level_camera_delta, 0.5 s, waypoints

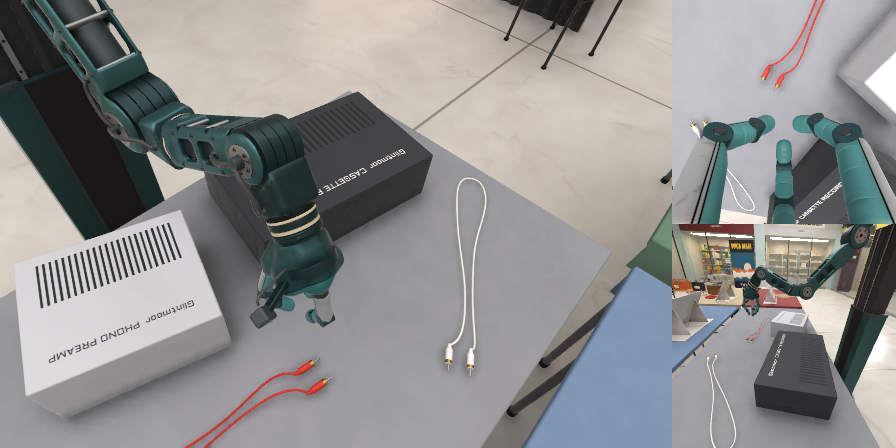R -15 554 289, 1 100 -1, -57 1 82, 24, tips 0 -21 152, 17 10 152, -18 10 152. Base. Camera 1563, 4 79 61, 100 -6 0

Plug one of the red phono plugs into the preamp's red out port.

R500621500500500500499t500500499i500500500m500500500 B500500500
